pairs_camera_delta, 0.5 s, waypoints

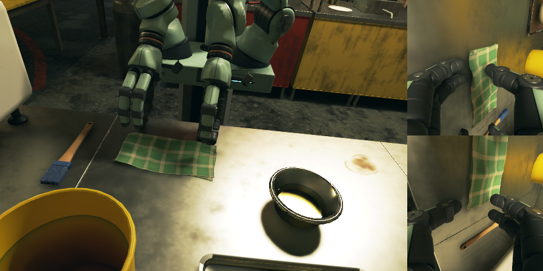R -158 -37 642, -16 99 -5, -6 -6 -100, 48, tips 0 -35 176, 15 35 178, -15 35 178. L 7 -3 627, -16 99 -5, -6 -6 -100, 34, tips 0 29 177, 15 -27 178, -15 -27 178. Camera 1210, 9 -80 -60

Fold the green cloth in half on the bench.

R: position x=-1 y=-27 z=+13 rotation rx=+6.2 ry=+0.8 rz=-0.2 grip=+8 thumb thumb_x=+0 thumb_y=-7 thumb_z=+2 index index_x=+0 index_y=+0 index_z=+0 middle middle_x=+0 middle_y=+0 middle_z=+0 | L: position x=+0 y=-34 z=-1 rotation rx=+4.5 ry=+22.6 rz=+6.5 grip=+1 thumb thumb_x=+0 thumb_y=+1 thumb_z=+0 index index_x=+0 index_y=+0 index_z=+0 middle middle_x=+0 middle_y=-1 middle_z=+0
